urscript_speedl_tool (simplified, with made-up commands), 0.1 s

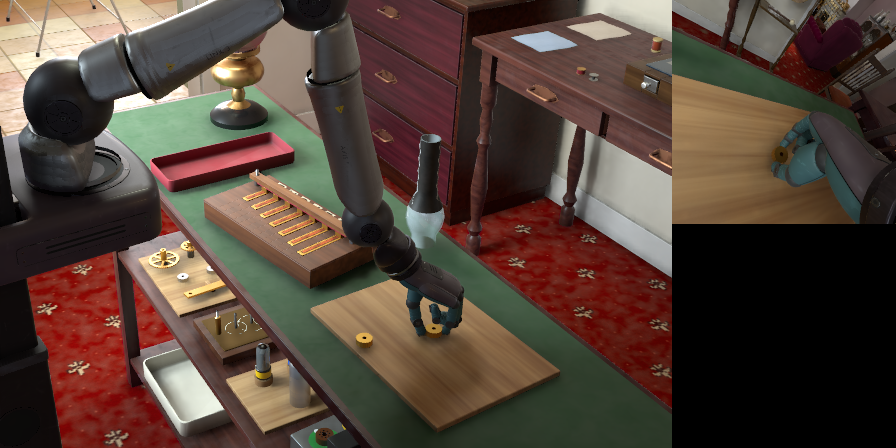R 172 914 1227, 0 100 -1, 100 0 7, 12, tips 15 28 125, 15 67 126, 6 44 75, -10 41 66, -22 39 59. Base. Camera 940, 1 51 86, 100 -2 0

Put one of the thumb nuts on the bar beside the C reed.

speedl(in_tool([0.002, 0.009, -0.013, 0.00, 0.00, 0.00]), a=5)
rq_move(255)
set_thumb([0.000, -0.028, 0.001])
set_index([0.000, 0.034, 0.001])
set_middle([0.000, 0.000, 0.000])
set_ring([0.000, 0.000, 0.000])
set_little([0.000, 0.000, 0.000])
set_base([0.000, 0.000, 0.00])
